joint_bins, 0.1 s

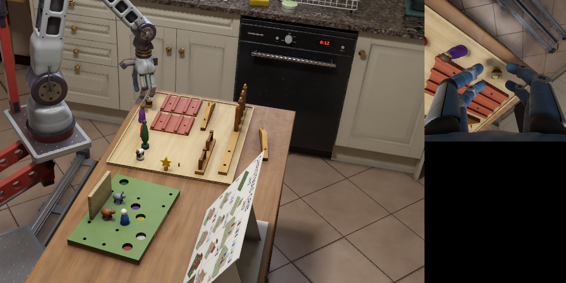R joints 9 6 135 -1 39 -90, 641 -56 81, 0 -1 -100, 14 99 -1, 39, tips 18 -28 147, 18 27 147, -18 27 146, -18 -27 146. Torso joints 383. Base. Camera -266 -1791 1253, 47 66 -58, 83 -55 5

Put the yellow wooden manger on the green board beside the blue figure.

128 130 128 128 126 128 80 128 128 128 128 128 128 128 128 128 128 128 128 128 128 128 128
